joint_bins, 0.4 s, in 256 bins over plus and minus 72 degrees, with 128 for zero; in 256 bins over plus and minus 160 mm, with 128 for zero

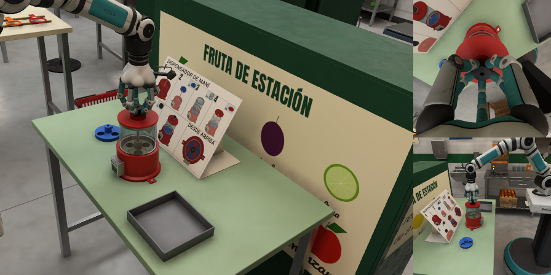R joints -19 31 87 0 62 -163, 617 198 235, -1 0 -100, -100 -5 1, 29, tips 0 -22 145, 22 -7 146, 13 18 146, -14 18 146, -22 -7 146. Torso joints 657. Camera 130 -802 843, 51 67 -54, 83 -56 9

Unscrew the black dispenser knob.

128 128 128 129 128 122 23 128 128 128 128 128 128 128 128 128 129 129 128 128 127 128 128
